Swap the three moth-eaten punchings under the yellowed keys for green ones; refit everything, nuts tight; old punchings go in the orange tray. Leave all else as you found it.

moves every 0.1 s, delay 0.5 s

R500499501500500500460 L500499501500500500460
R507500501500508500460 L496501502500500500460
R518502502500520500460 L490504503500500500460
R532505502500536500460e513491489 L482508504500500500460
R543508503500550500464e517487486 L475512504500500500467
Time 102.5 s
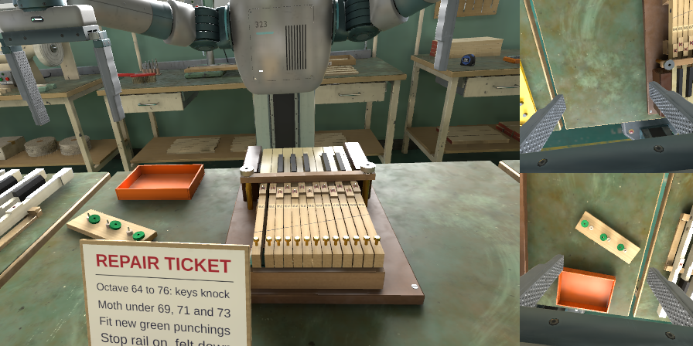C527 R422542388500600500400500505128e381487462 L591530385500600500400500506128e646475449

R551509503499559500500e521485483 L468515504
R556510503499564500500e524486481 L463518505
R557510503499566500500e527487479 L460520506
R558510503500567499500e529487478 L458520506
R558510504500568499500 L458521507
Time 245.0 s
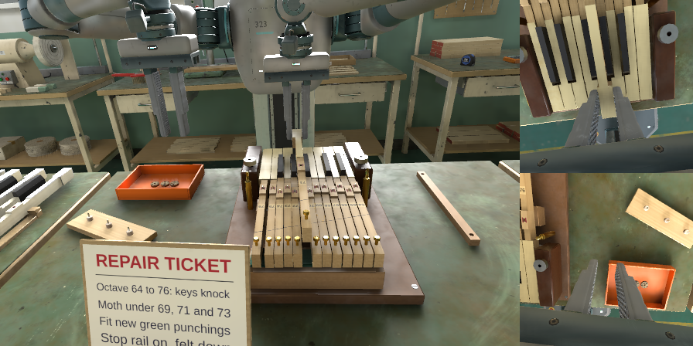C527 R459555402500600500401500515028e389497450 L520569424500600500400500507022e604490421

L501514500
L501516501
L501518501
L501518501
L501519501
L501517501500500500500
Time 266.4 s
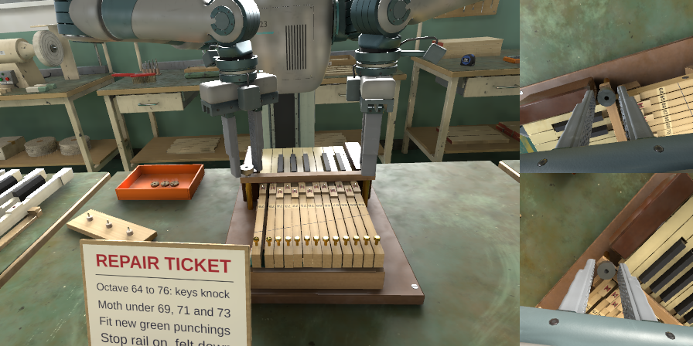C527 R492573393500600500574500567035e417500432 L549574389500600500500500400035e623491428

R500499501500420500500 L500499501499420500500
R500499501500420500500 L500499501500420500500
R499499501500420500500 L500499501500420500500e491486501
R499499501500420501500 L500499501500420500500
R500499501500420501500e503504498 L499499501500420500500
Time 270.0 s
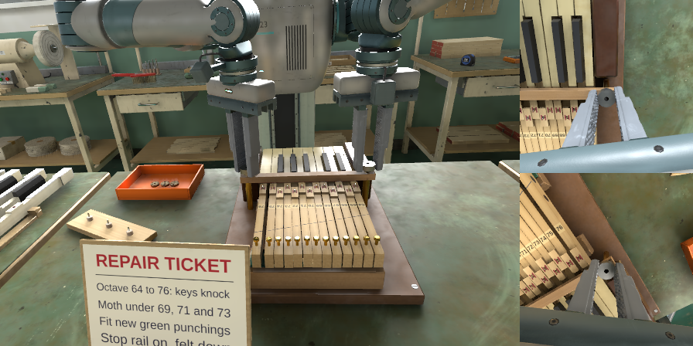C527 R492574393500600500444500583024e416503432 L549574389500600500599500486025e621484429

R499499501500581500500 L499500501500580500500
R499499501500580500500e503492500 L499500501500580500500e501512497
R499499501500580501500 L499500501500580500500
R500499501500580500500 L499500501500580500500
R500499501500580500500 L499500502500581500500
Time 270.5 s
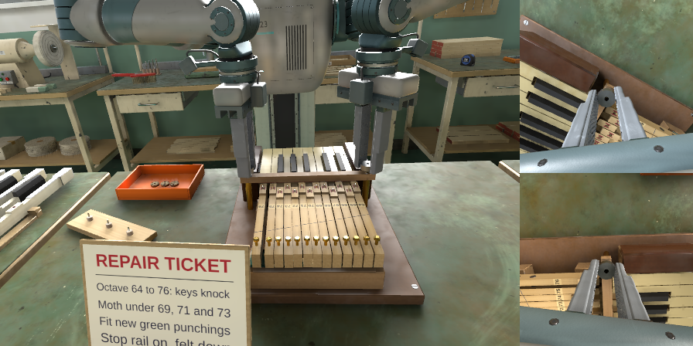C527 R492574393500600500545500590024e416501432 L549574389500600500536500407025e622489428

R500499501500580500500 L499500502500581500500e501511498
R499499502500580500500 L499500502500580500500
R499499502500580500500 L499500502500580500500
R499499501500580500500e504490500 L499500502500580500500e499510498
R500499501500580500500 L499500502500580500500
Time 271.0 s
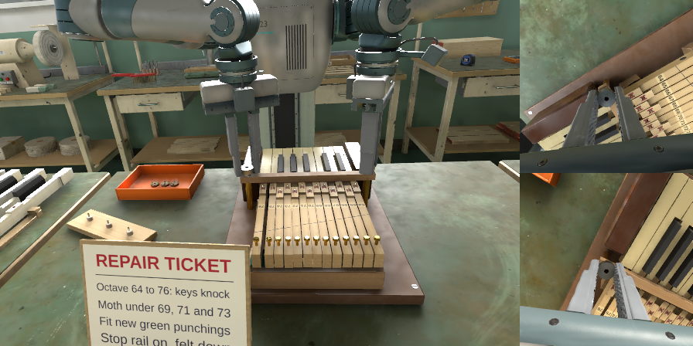C527 R492574393500600500600500505024e417498432 L549574388500600500437500422025e624493428

R500499501500580500500 L499500502500580500500
R500499501500573500500 L500500502500573500500
R500499501500552500500 L500500502500553500500
R500499501500530500500 Le499502499
hold
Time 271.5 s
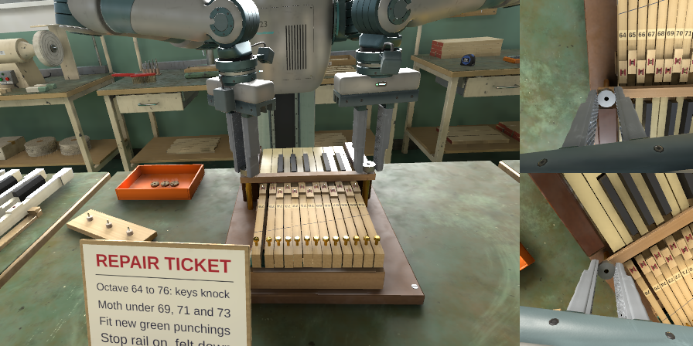C527 R492574393500600500554500416024e417495433 L549574388500600500401500517025e624497427

hold
hold
hold
R500499501500500500511 L500500502500500499510
hold
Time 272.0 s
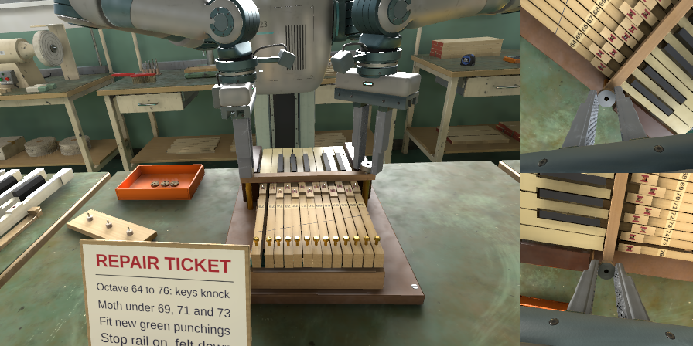C527 R492574393500600500491500400024e418492433 L549574388500600500432500574025e625499427

hold
hold
R500499501500493500500 L500499501500493500500
R500499501500472500500 L500499501500472500500
R500499501500449500500 L500499501500449500500
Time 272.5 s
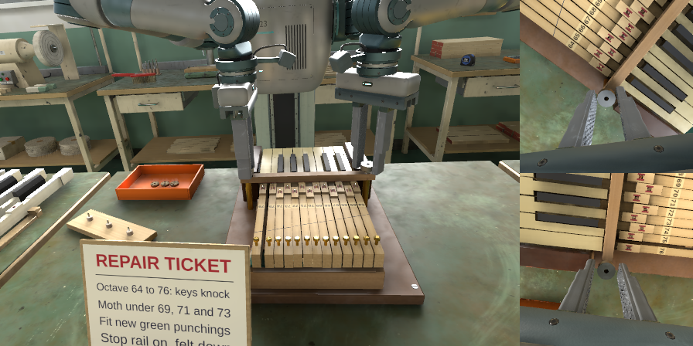C527 R492574393500600500490500401035e418492433 L549574389500600500434500575035e625498427

R499499501500432500500 L500499501500432500500e498496500
R499499501500425500500 L500499501500424500500
R499500502500422500500e500510498 L499499501500421500500
R500499502500421500500 L499498501500420500500
R500499501499420500500 L500498501500420500500e498491501
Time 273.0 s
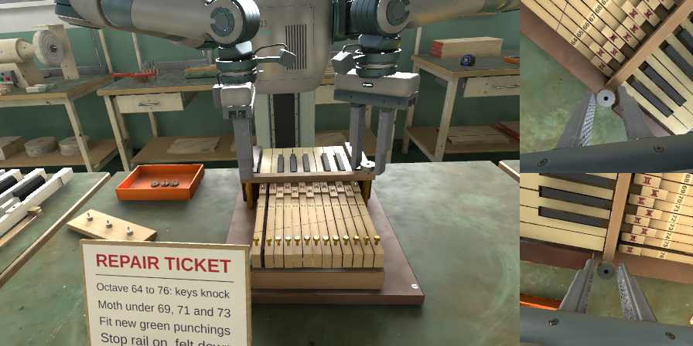C527 R492574393500600500511500401035e418493433 L549574389500600500419500559035e624498427

R500499501500420500500 L500499501499420500500
R500499501500420500500 L500499501499420500500
R500499501500420500500 L499499501499420500500e497490501
R499499501500420500500 L500499501500420500500
R499499501500420500500 L500499501500420501500
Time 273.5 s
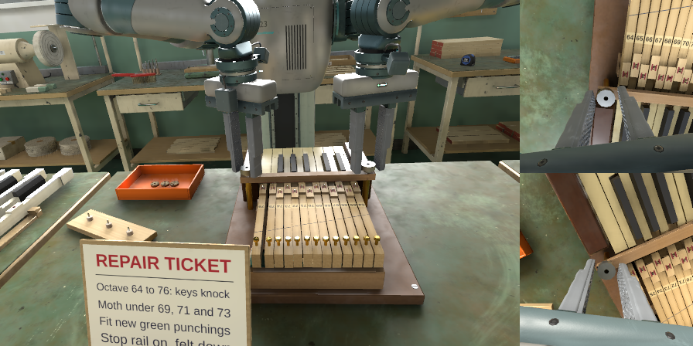C527 R492574393500600500590500457035e417497432 L549574389500600500408501462035e624495427

R499499501500420500500e500507499 L500499501500420501500e496490501
R500500501500420500500 L500499501500420500500
R500499501500420500500 L500499501500420500500
R500499501500420500500 L500498501500420500500
R500499501500420500500 L500499501500420500500e495489501
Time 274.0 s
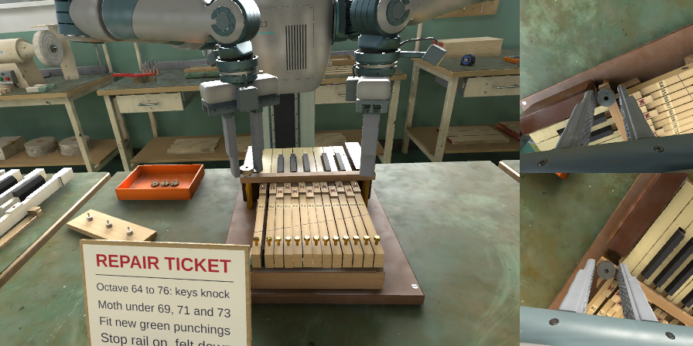C527 R492574393500600500582500557035e417500432 L549574389500600500487500401035e623491428

R500499501500420500500 L500499501500420500500
R500499502500419500500 L500499502500420500500
R500499502500420501500e501505499 L499498501500420500500
R500499501500420501500 L499499501500420500500
R500499501500420501500 L500499501500420499500e491484502
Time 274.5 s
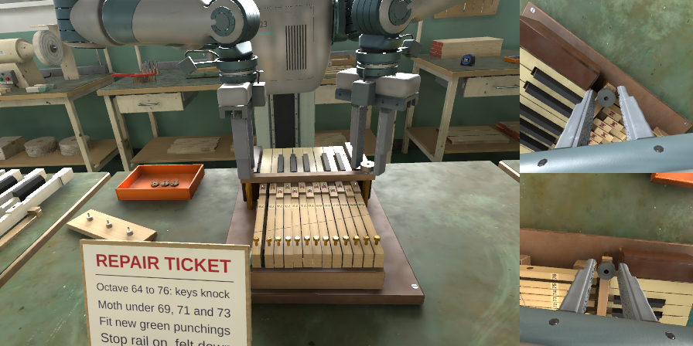C527 R492574393500600500491500600035e416503432 L549574389500600500580500440035e622487429

R500499501501420500500 L500499501500420500500
R500499501501420500500 L500499501500420499500
R499499501500420500500 L500499501500420500500
R499500501500420500500 L500499501500420500500e487483502
R500500501500422500500 L500499501500422500500
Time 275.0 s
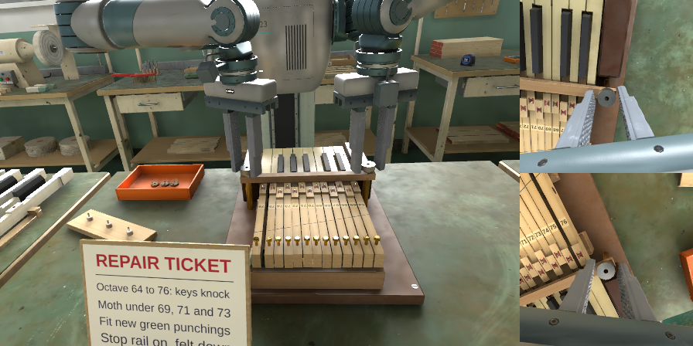C527 R492574393500600500409500541035e416505431 L549574389499600500592500540035e620482429

R500499501500441500500 L500499501500441500500
R500499501500464500500 L500498501500464500500
hold
hold
L500499501
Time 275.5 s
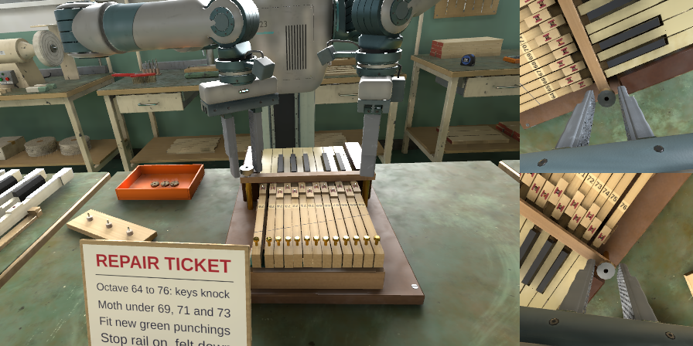C527 R492574393500600500419500441035e416507431 L549574389500600500511500599035e616475431

hold
R500499501500500500465 L500499501500500500465
hold
R500499501
hold
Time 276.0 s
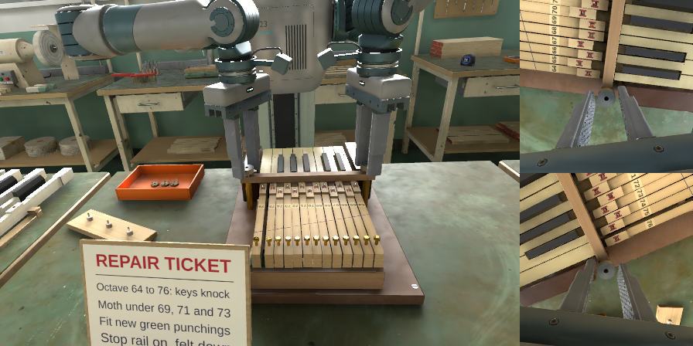C527 R492574393500600500441500419035e416508431 L549574389500600500480500598035e615472431

R500499501499502500500 L500499501500502500500
R500499501499521500500e503495499 L500499501500521500500
R500499501500544500500 L500499501500544500500
R500499501500564500500 L500499501500564500500
R500499501500574500500 L500499501500574500500
R500499501500578500500 L500499501500578500500e507518495
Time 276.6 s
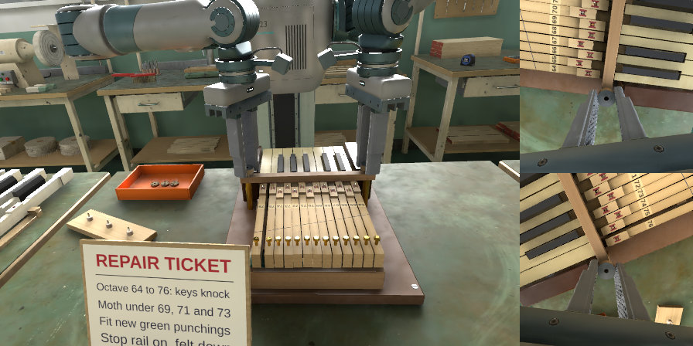C527 R492574393500600500441500419025e416508431 L549574389500600500480500598025e615472431

R500499501500579500500 L500499501500579500500
R500499501500580500500 L500499501500580500500
R500499501500580500500 L500499501500580500500
R499499501500580500500e502494499 L500499501500580500500e504516496
R499499501500580500500 L500499501500580500500
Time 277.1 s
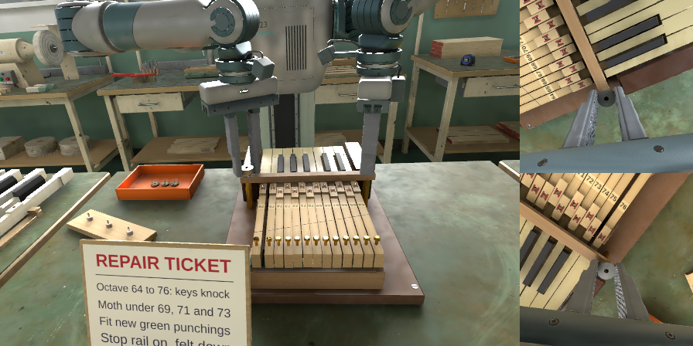C527 R492574393500600500402500480025e416506431 L549574389500600500551500586025e618478430

R499499501500580500500 L500499501500580500500
R499499501500580500500 L500499501500580500500
R499499501500580500500 L500499501500580500500e503514497
R499499501500580500500 L500499501500580500500
R499499501500581500500 L500499501500580500500
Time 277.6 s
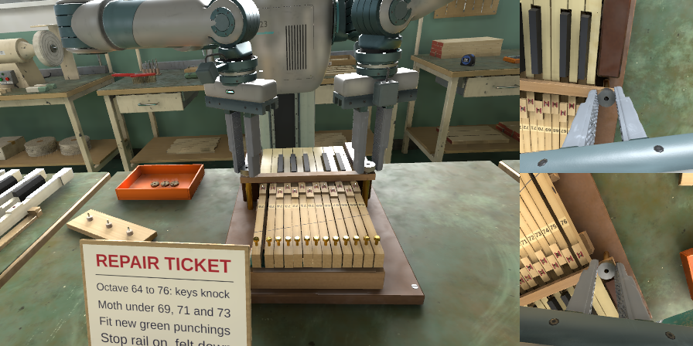C527 R492574393500600500434500575025e416504432 L549574389500600500600500498025e621484429

R499499501500581500500e503492500 L500499501500580500500e501513497
R499499501500581500500 L500499501500580500500
R499499502500580500500 L500499501500580500500
R499499502500580500500 L499499501500581500500e501511498
R499499502500580500500 L499499501500581500500
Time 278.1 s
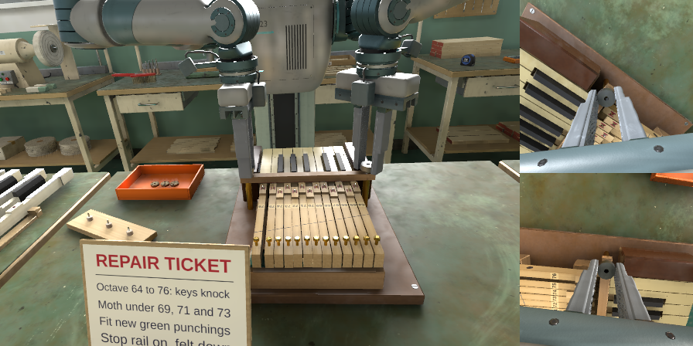C527 R492574393500600500532500595025e416502432 L549574389500600500548500412025e622489428

R500499502500580500500 L499499501500580500500
R500499502500580500500 L500499501500580500500e500509498
R500499502500580500500 L500499501500580500500
R500499502500580500500e504490500 L500499502500580500500
R500499502500580500500 L500499502500580500500
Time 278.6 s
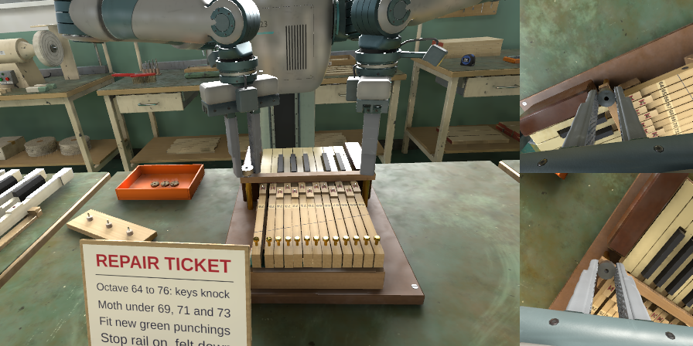C527 R492574392500600500598500518025e417499432 L549574389500600500447500415025e624493428

R500499502500580500500 L500499502500580500500
R500499502499580500500 L500499502500580500500e499509498
R500499502499566500500 L500499502500566500500
R500499501499543500500 L500499502500543500500
hold
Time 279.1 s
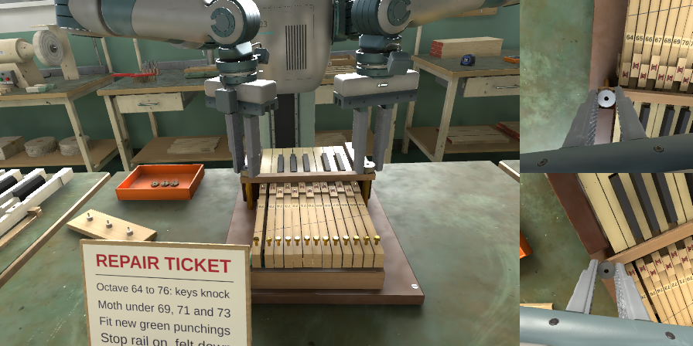C527 R492574393500600500564500423025e418496432 L549574389500600500400500504025e624496428

hold
hold
hold
R500499501500500500510 L500499501500500500510
hold
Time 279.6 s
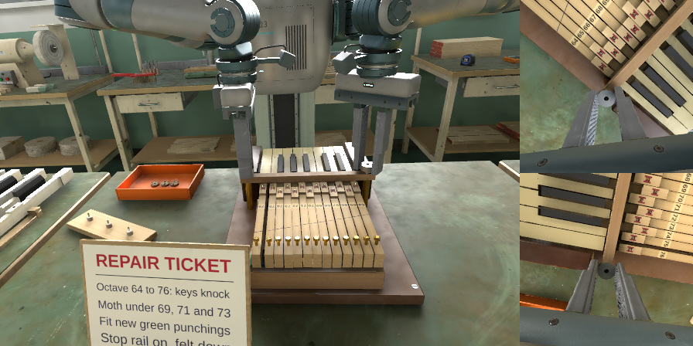C527 R492574393500600500492500400025e418493433 L549574389500600500432500573025e625498427

hold
R500499501
hold
R500499501499486500500 L499499501500485500500
R500499501499463500500 L500499501500463500500
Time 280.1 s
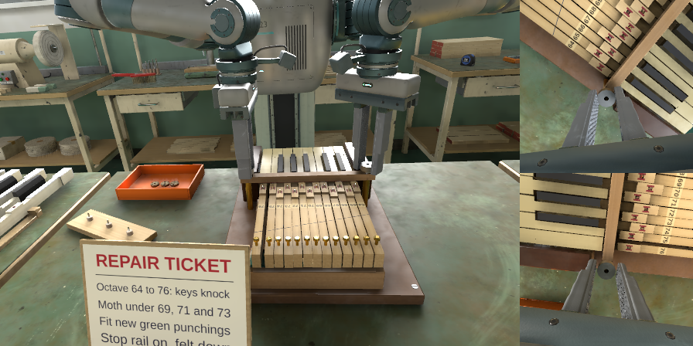C527 R492574393500600500490500400035e418493433 L549574389500600500433500575035e625499427

R500499501500441500500 L500499502500441500500
R500499501500428500500e499509498 L500499502500428500500e496492500
R499499501500423500500 L500499501500423500500
R499499501500421500500 L500499501500421500500
R499499502500420500500 L499499501500420500500
R500499501500420500500 L499499501500420500500
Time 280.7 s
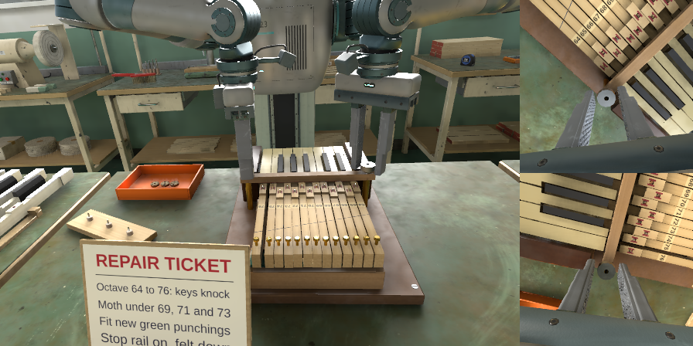C527 R492574393500600500518500402035e418494432 L549574389500600500415500553035e625498427

R500500501500420500500 L499499501500420500500e496492500
R500500501500420500500 L500499501500420500500
R499499501500420500500 L500499501500420500500
R500499501500420500500e501507498 L500499501500420500500e496489501
R500499501500420500500 L500499501500420500500
